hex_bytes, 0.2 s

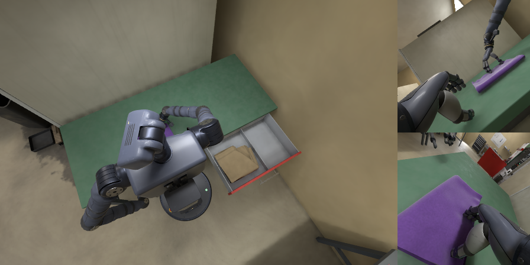R -295 1336 570, -1 100 0, -85 -1 -52, 83, tips 15 -3 125, 21 96 126, 4 96 125, -12 96 122, -28 96 107. L -372 1290 238, -18 70 69, 17 72 -67, 56, tips 15 -11 124, 21 -82 125, 4 -82 125, -13 -83 121, -28 -85 109. Base. Camera 2183, 1 92 38, 100 -1 0

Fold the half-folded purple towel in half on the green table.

80A7FB8047FD7FC80D28480180F7F98008008008007F980C80080080080080080080080080080080080069C800800800800800800800800800800800800800800800800800800
